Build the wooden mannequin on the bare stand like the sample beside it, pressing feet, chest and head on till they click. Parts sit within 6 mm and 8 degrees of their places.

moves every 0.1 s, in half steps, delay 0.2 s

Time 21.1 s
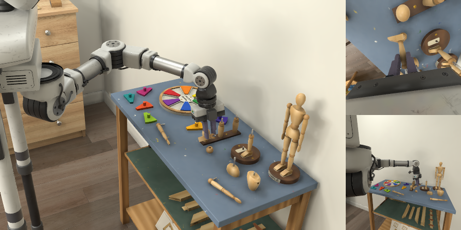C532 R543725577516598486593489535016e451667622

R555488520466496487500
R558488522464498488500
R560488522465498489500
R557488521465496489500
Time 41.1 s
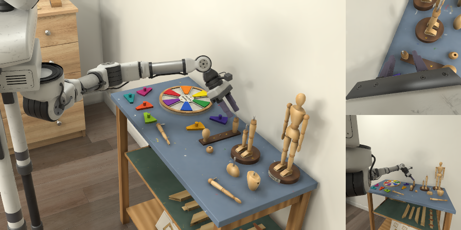C532 R569726616557575466448500414047e447688622

R510534493
R505518498
R502506499
hold
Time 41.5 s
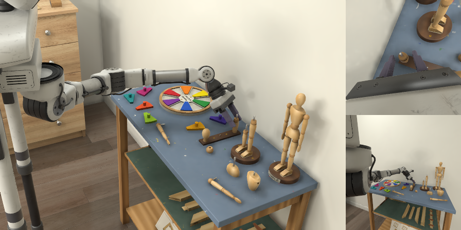C532 R572735614556575466448500414047e450692620

R499500498502500499460
R500500500500500500460
R500500500500500500460
R500500500500500500460
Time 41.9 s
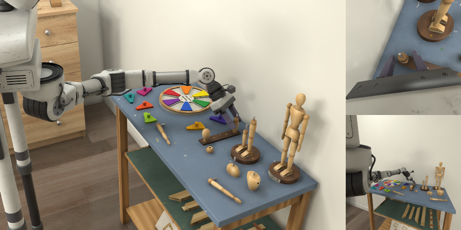C532 R573736614557575466448500414046e450693620

hold
hold
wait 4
R500482500
R500462500
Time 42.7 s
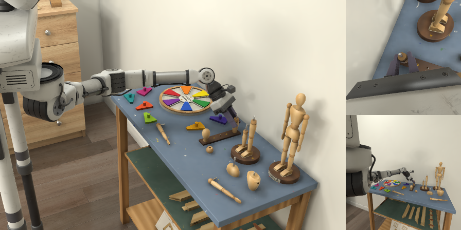C532 R573736614557575466448500414022e450693620

R497452493506498499500
R492452482510496498500
R485442461512496497500
R477432442510496498500
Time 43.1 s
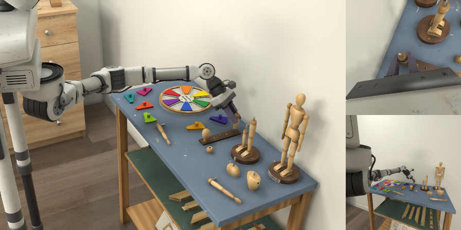C532 R572730614557575467449501414022e449689621

R474426431
R473426429498500501500
R476432432492502501500
R480442439489504500500
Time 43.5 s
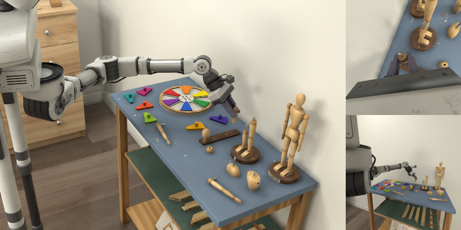C532 R568716603559576475452509413022e444681625

R487458456490504502500
R492476473492502501500
R499490487
R500498496
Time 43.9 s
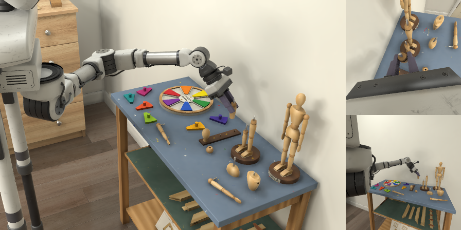C532 R564704591558575469450503413022e442676626

R501500497498500501500
hold
hold
hold
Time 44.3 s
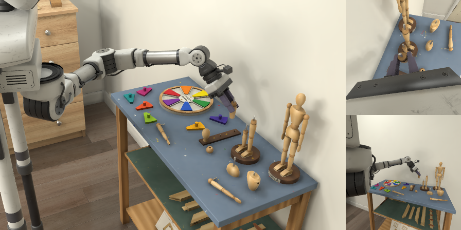C532 R564703589558575467450501413022e442676626

hold
R517500490
R537500479
R549500472
R549500472
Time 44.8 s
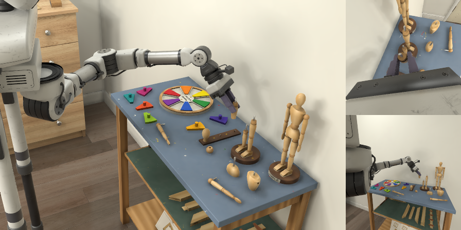C532 R566703588558575467450500413022e444676625

R540504478
R531512482
R517516490
R505518498
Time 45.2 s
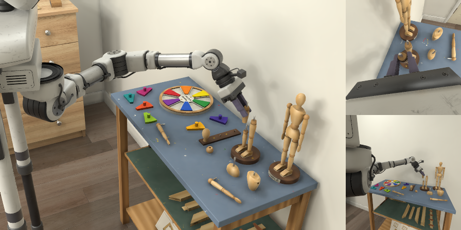C532 R575704582558575467450500413022e453674620

R500512500
hold
hold
hold
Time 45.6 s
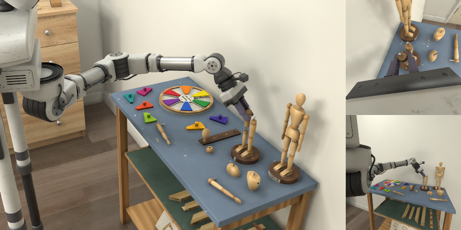C532 R577707582558575467450501413022e455676619

R500512500
R500524500
R500530500
R500524500
hold
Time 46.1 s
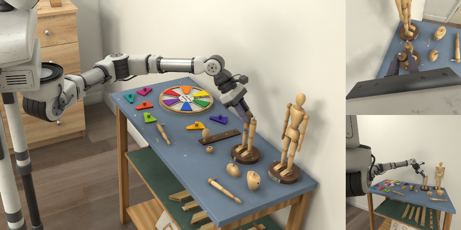C532 R577709581558575467450501413022e455677619

R500504500
hold
hold
R500502500500502500512
hold
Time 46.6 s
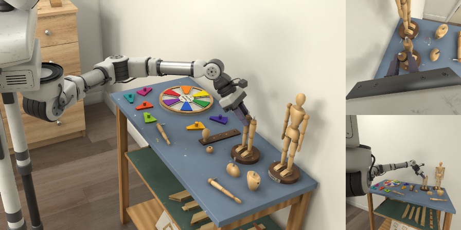C532 R577712581558575467450501413022e455679619

R500502500500500500500
hold
hold
hold
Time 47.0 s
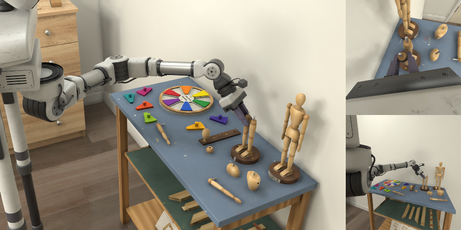C532 R577712581558574467450501414022e455679619

hold
hold
R488484507
R476468515
R468458521
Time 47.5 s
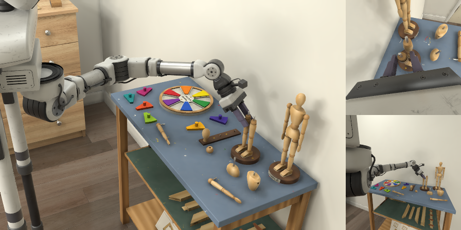C532 R577712581558575467450501414034e455679619

R466458517501498502500
R469466514501486506500
R471476504500474509540
R474488492500468511540
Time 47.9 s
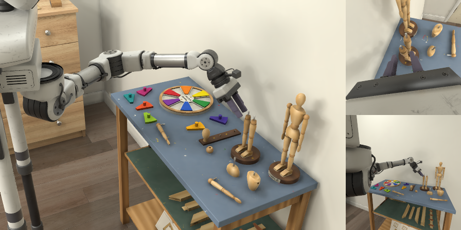C532 R570704585558575468451501413034e449675623

R480498478503466512540
R484510470503464512540
R486518463502462510540
R488524459503462507529
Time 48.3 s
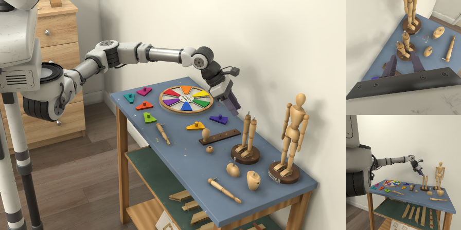C532 R565702583558580483473499404045e446667624

R490524458504462505500
R491528460503462503500
R490530458503462503500
R490534452503462501500
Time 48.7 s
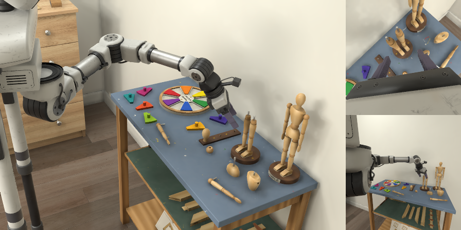C532 R563707575556583501500501400078e451659621

R491538445504462498500
R491544440502462495500
R491548436501462493500
R493550440501466493500
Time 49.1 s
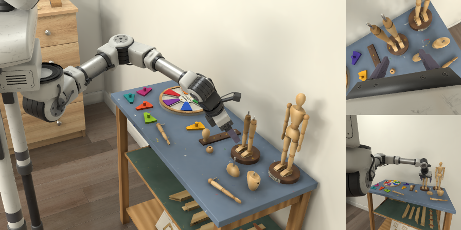C532 R561714564554582518528503404081e460657615

R495548450501470493500
R499538468501478493500
R499524483500486496500
R499510494
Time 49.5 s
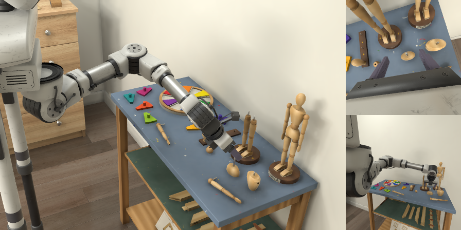C532 R559724553553579532549502413081e472661605

R501504497500498500500
R502502499
hold
hold
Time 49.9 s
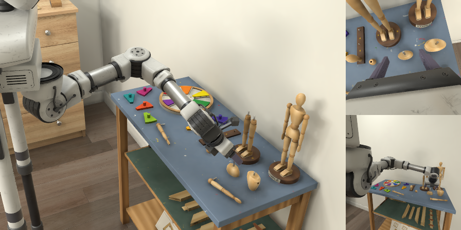C532 R559726551553578534553501415081e475663602

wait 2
R503518503
R509538505
R512552508499500498500
R512554508
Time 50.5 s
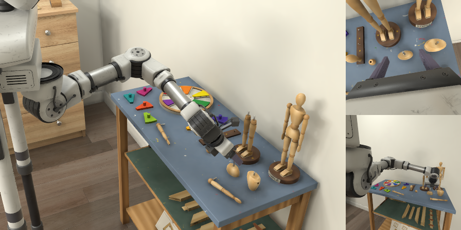C532 R560728551553578534553501415081e475664602

R510550509
R512544508
R510536507
R509528505
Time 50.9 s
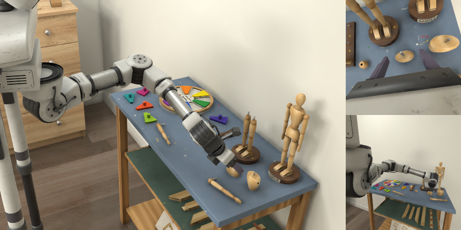C532 R562738553553578534553501415081e476671601

R503516503
hold
hold
R500500500500500500460
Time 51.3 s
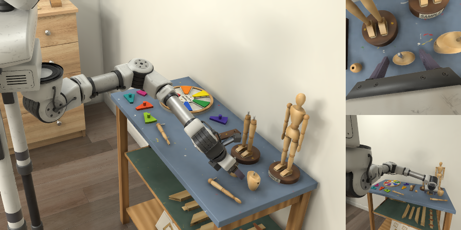C532 R564745554553578534553501415081e476674601

R502500499500500500460
R502500499500500500460
R500500500500500500460
R500500500500500500460
R500500500500500500490
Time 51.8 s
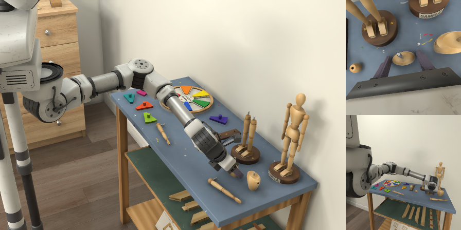C532 R564745554553578534553501415060e476674601

R500500500500500500490
R500500500500500500490
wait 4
R500482500
R500462500
R501450506498502501500
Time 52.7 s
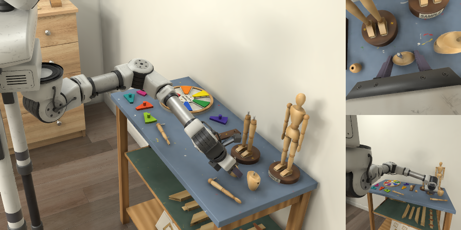C532 R564744554553578534553501415056e476674601

R501446513496504502500
R503432527496506500500
R506416539496506500500
R507410545497506499500
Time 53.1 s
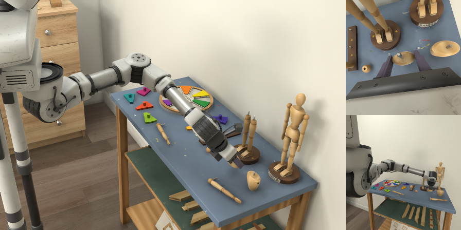C532 R564734556553578532552499414056e474669603

R509408544498506501500
R510406543500502500500
R512406543502500499500
R513416538
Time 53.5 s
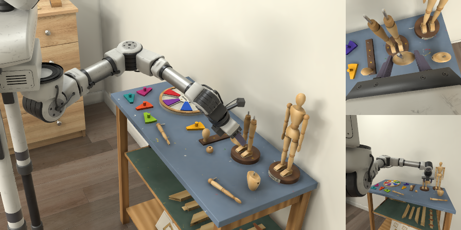C532 R566715565555579528548498412056e467660609

R512430532504498500500
R509450525
R506470515
R504486509502500499500
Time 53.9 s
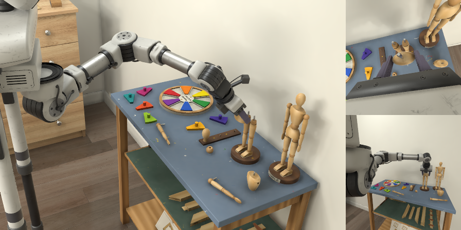C532 R568698573554578530549500413056e464652610

R502494505
hold
hold
hold
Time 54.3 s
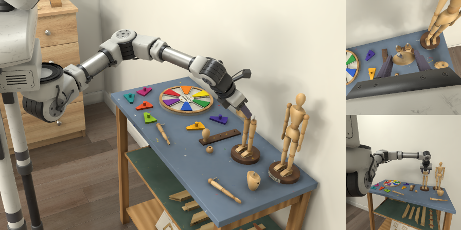C532 R569695574555578531549500413056e464650610

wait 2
R515500509
R531500517
R540502522503498501500
R540502522
R530506518
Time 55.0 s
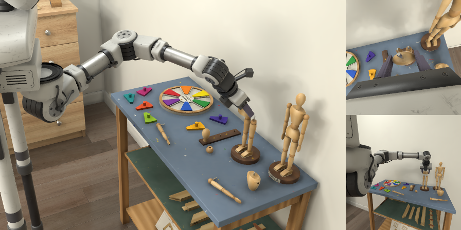C532 R572695576554578531549500413056e465651609

R517512510
R509516505
R503516501
hold
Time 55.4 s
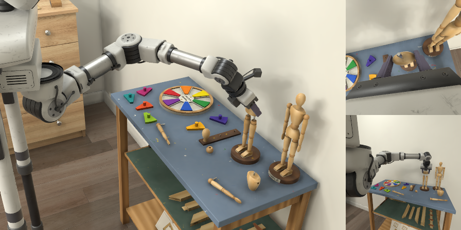C532 R579697580554578532550502413056e468652606

R498504501
hold
hold
R500510500
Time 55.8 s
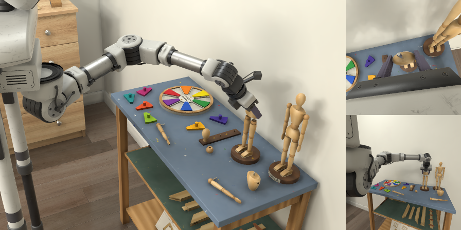C532 R579699580554578532550502413056e469654606

R500518500
R500520500
R500514500
hold
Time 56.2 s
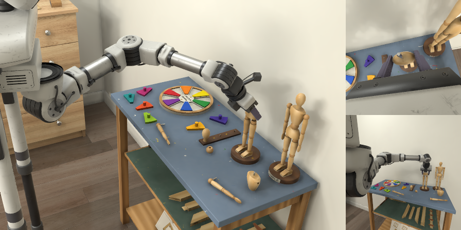C532 R579701580554578532550502413056e469655606

R500504500
hold
hold
R500504500500500500512
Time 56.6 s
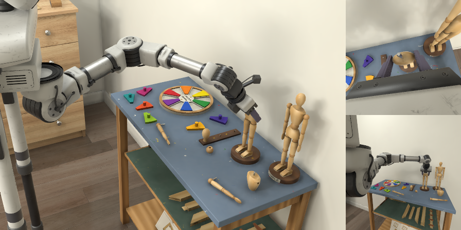C532 R579702580554578532550501413056e469655607

hold
hold
R500504500501500502500
hold
hold
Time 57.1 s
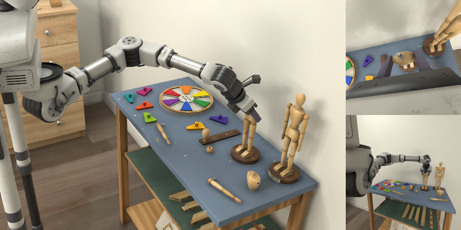C532 R579703580554577532550501413065e468655607

R500498500
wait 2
R489484494
R477468488
R471458484
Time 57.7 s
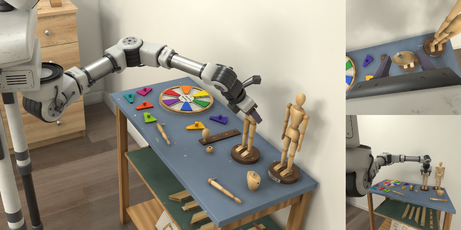C532 R579703580554578532550502413068e469655607

R469462485500502500500
R465488489497508499500
R458516494495512498482
R445546498495516498500
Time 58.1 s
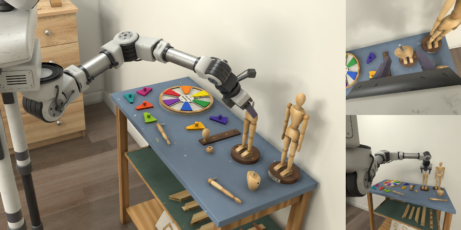C532 R572695577555578532548501413068e466651608

R434562503495516498500
R429574507496516500500
R431576511497514499500e433532545
R435578516500514500500
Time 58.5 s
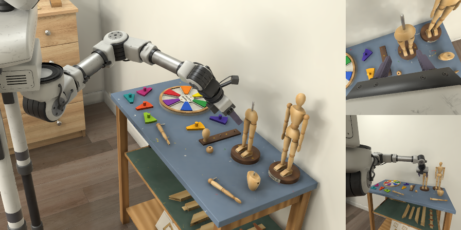C532 R560705577559577522539497408060e455655617

R437578517501514502500
R446572517503512501500
R454564516505508502500
R467544510503506503500
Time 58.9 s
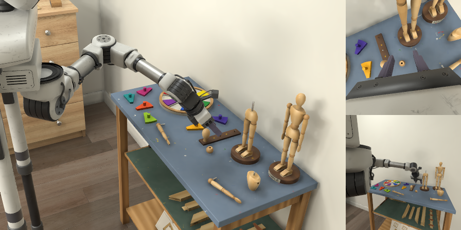C532 R546721580561578516529497404050e442663626

R481526506503504501500
R491514504503502501500
R496508502501502502500
hold
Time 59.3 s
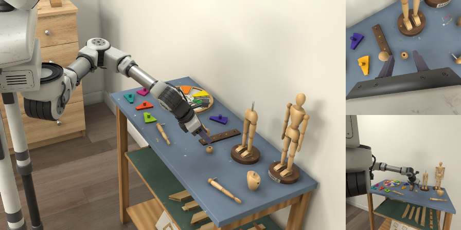C532 R540729582561577516525500403050e435667628

hold
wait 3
R508520503
R516542506
R520554506
